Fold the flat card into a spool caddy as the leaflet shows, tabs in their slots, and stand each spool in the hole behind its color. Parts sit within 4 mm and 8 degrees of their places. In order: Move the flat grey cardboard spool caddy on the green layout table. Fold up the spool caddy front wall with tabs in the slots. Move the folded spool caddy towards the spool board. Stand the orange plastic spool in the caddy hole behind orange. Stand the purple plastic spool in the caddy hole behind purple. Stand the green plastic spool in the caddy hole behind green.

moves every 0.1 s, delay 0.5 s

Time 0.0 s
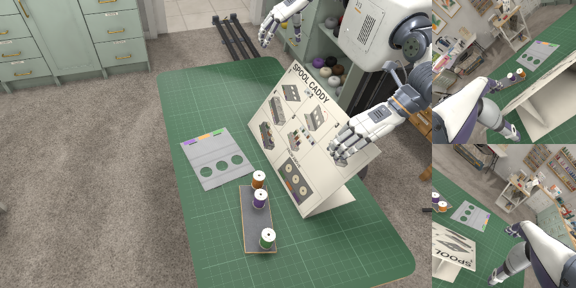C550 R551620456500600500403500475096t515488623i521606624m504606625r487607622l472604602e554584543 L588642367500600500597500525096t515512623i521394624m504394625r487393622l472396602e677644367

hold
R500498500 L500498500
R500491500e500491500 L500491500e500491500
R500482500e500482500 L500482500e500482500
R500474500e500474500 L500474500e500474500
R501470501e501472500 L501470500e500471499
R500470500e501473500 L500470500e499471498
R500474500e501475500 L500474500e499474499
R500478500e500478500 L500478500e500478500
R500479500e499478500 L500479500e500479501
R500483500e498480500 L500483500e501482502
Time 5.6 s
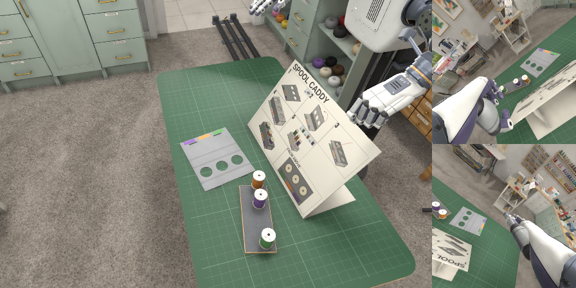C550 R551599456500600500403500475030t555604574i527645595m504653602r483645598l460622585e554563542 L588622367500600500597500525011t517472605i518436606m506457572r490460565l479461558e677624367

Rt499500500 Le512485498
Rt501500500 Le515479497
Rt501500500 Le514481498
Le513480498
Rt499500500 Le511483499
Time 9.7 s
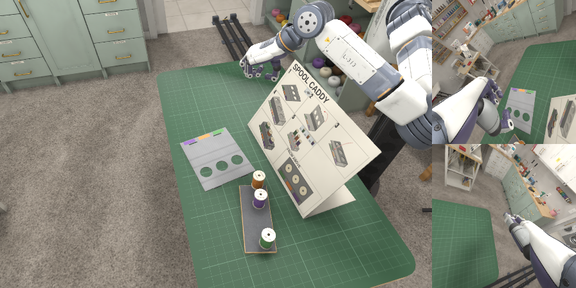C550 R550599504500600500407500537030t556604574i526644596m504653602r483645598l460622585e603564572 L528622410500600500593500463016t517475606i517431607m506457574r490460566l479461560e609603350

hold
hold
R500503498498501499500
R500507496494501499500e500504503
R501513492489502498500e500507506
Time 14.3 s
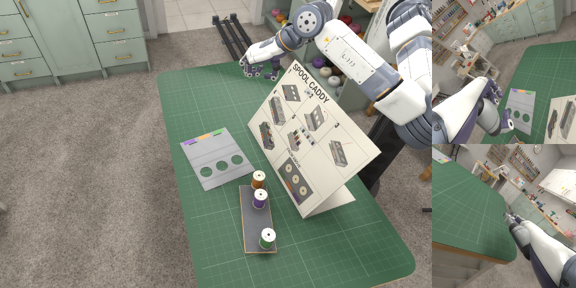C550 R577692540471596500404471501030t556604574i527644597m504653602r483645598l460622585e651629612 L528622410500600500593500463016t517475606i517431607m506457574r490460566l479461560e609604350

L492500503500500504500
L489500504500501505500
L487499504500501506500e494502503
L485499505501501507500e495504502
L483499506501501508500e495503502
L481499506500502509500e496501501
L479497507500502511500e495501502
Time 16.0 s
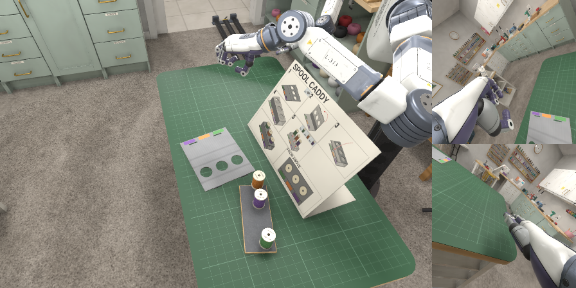C550 R577692540471596500404471501030t556604574i527644597m504653602r483645598l460622585e651629612 L507619418466594500585531457016t517475606i517431607m506457574r490460566l479461560e602604353

Re500501499 L485488514494510518500e495494502
L488489514493511519500e496494502
Re500499500 L490488513492512519500e497494501
L494493513491513518500e499493500
L496493512491513517500e500493500
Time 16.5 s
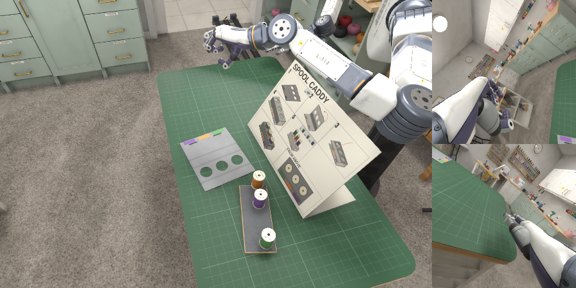C550 R577692540471596500404471501030t556604574i527644597m504653602r483645598l460622585e651629612 L495613423442581500568549446016t517475606i517431607m506457574r490460566l479461560e598602354

L498497511491514516500e501495500
Re500500500 L500499509491515516500e500498500
L502503508492516515500
L504509508492517513500
Re501500500 L506514509493519512500e498505501
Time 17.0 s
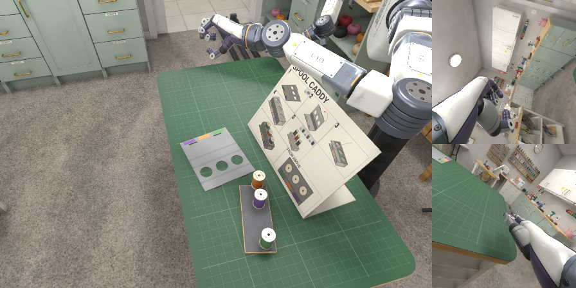C550 R577692540471596500404471501030t556604574i527644597m504653602r483645598l460622585e651630612 L489607430420560504540558429016t517475606i517431607m506457574r490460566l479461560e597598355

Re500500500 L509519510492521510500e496508502
L512527511491522507500e494500503
L516534513489526505500e490497505
Re500500500 L522548515485532504500e489518506
Re500500500 L528559515481536502500e487522507
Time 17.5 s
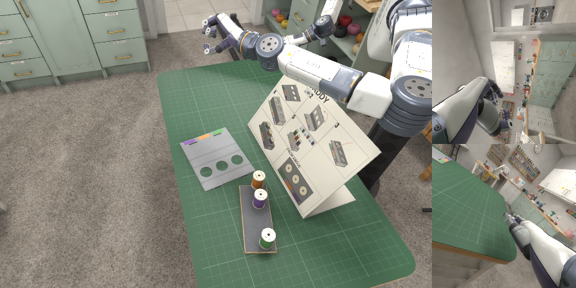C550 R577692540471596500404471501030t556604574i527644597m504653602r483645598l460622585e651629612 L489607435410540518506552415016t517475606i517431607m506457574r490460566l479461560e597597355

Re500500500 L530563510480534498500e487525507
Re500500500 L527555502481528495500e489527507
Re500500500 L525549496481524494500e491528506
Re500500500 L525548490480523493500e492529506
L524547484479522491500e481480515
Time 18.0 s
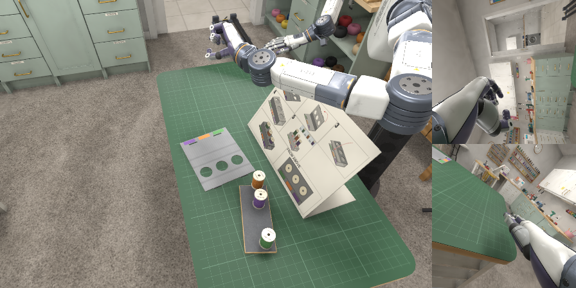C550 R578692540471596500404471501030t556604574i527644597m504653602r483645598l460622585e651629612 L493615440414534538477541412016t517475606i517431607m506457574r490460566l479461560e595596355

L523544478479520489500e473460523
L522539472477518489500
L523535464476517489500
L522531461476515489500
L519525461478513489500
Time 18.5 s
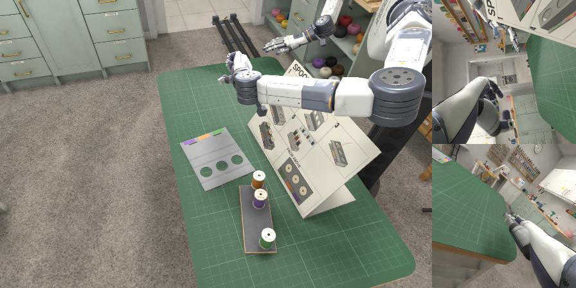C550 R577692540471596500404471501030t556604574i527644597m504653602r483645598l460622585e651629612 L508642441439554559439516422016t517475606i517431607m506457574r490460566l479461560e588594359

L516520460479511489500
L514515461480509490500
L513511462480507491500
L512507464482506491500
L510503466483505492500
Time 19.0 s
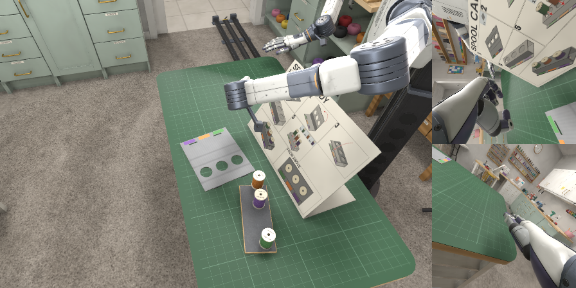C550 R577692540471596500404471501030t556604574i527644597m504653602r483645598l460622585e651630612 L519660430465579551422505438016t517475606i517431607m506457574r490460566l479461560e579581367

L508501469485504493500
L507500473487503494500
L506498477489503494500
L504498482491502495500
L503498486493502497500
